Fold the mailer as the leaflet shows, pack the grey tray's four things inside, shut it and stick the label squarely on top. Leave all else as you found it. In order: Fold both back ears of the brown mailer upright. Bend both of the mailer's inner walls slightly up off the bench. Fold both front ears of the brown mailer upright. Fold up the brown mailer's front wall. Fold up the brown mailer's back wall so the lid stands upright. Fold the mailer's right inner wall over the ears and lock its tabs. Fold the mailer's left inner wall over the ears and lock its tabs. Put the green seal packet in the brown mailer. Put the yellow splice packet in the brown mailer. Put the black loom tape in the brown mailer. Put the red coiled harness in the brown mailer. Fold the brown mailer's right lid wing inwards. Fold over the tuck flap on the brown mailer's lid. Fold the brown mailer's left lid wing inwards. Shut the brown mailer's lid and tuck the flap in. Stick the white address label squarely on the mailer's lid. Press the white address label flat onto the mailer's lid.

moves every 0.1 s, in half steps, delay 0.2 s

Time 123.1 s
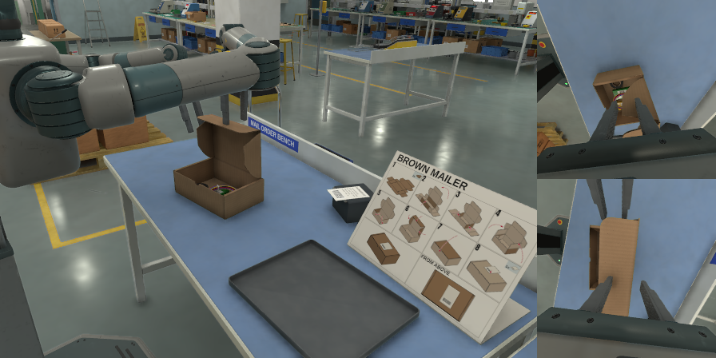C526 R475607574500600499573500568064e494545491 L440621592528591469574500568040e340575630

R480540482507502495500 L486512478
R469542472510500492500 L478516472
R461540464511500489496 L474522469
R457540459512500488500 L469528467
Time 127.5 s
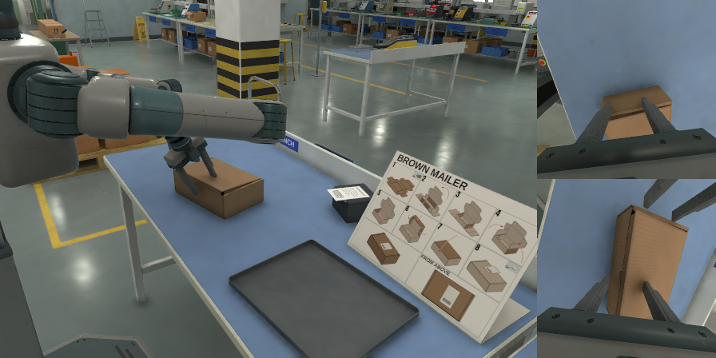C526 R451653548530590530563457565076e498576479 L431652587521596481574497567069e337587627

hold
R502502499
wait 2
R500482500 L497498497
R502458499 L496478500
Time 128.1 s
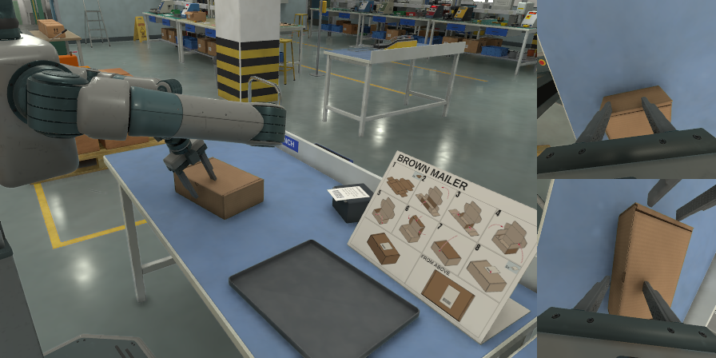C526 R451655548530590530563457565076e498577479 L431652587521596481574497567069e337587627

R506424500500502500500 L488454512501500508500
R517404495501504497500e517430493 L477432529506500508500
R548416486502508495500e521436472 L458440554511500511500
R585446480505514491500e527452445 L442460578515500515500
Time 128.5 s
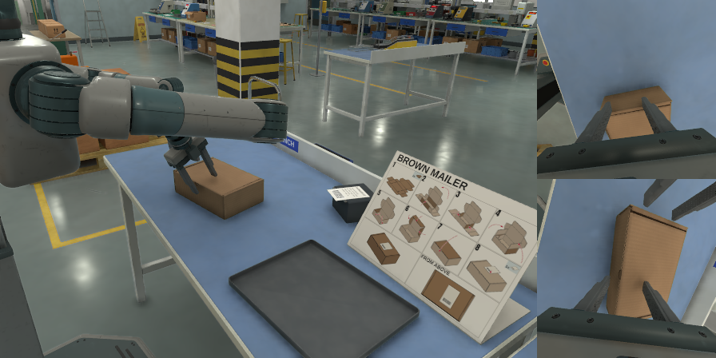C526 R452649548530591530564458565075e499574479 L430649588518596481574499567070e337586628

R617476475506520489500 L431478596518500518500
R635492475508522488491 L430484603518500518500
R640496472507522486500 L427484606520500518500
R642496471507522486500 L430486598520500518500e464468508
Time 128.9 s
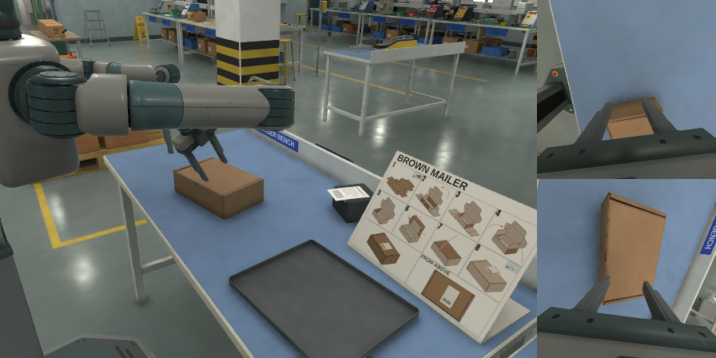C526 R463638546535589530566454559075e503565472 L422641600511599488574500567070e333578630

R639496470507522486500 L448488569e476476505
R641496470507524486500 L471494536508500508500e493484503
R641498470507524486500
R642496471509524485500
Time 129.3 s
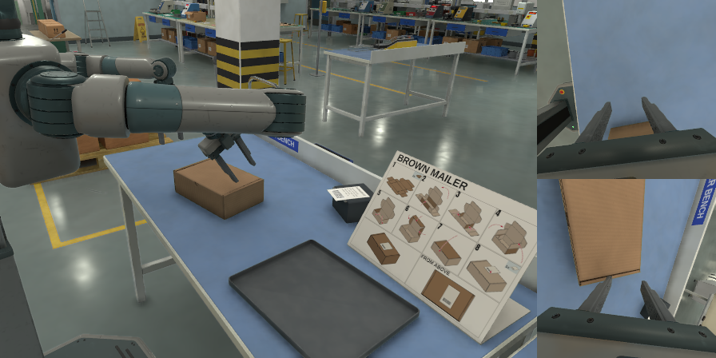C526 R487638542545585528569447548066e507564457 L410639616502600498574500567070e326573632

R641496470509524485500e506500446
R639496470509522485500e504496453
R639496470507522486500
R639496470507522486500 L499498498
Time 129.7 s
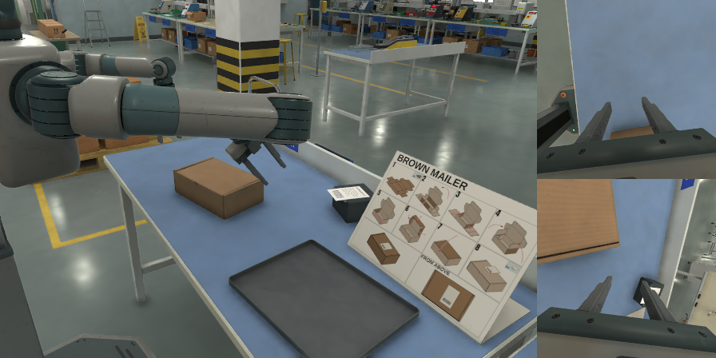C526 R514638537556579524571439534066e509563444 L409639618500600499574500567070e325572632

R639496469507524486500
R630496470507522486500
R591496480
R549496488504508494500
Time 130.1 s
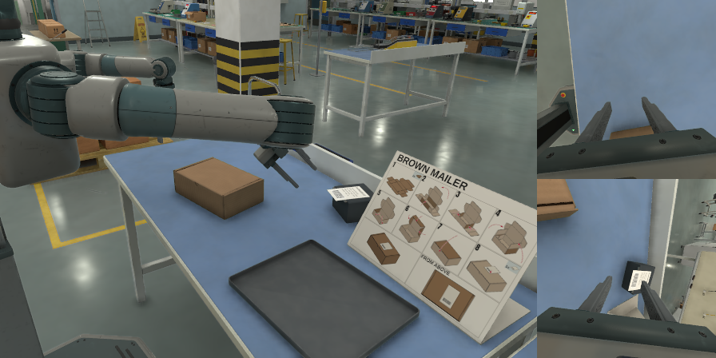C526 R537637532565573519570432522066e509564439 L409639618500600500574500567070e325572632

hold
hold
hold
R497498499
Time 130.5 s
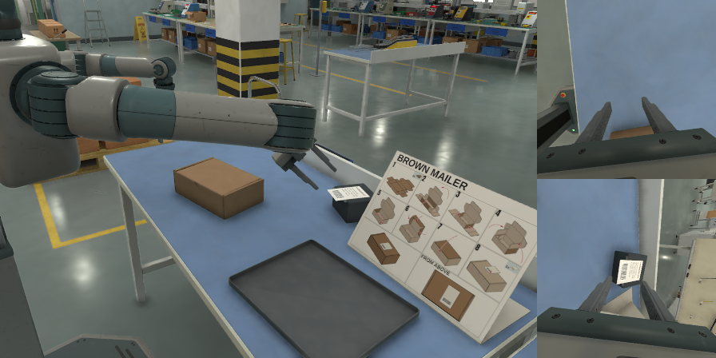C526 R546637530568571517569429517066e509564438 L409639617500600500574500567070e325572632

hold
hold
R496498500
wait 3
R514514503
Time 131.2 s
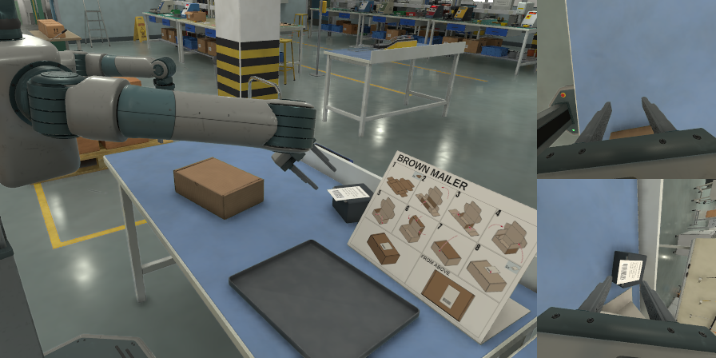C526 R546637531568571517569429517066e509564438 L409639618500600500574500567070e325572632

R530530509
R542544513
R547546513500502500500
R547548513
R544544512e495524530
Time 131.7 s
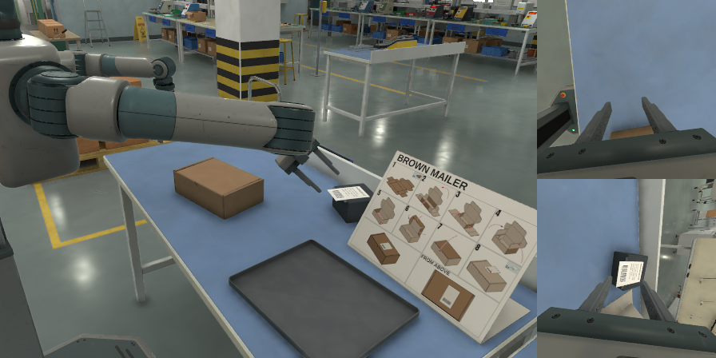C526 R550641532568571517569429517066e509567439 L409639617500600500574500567070e325572632

R537536511e496516528
R529526507
R517516504
R508506499
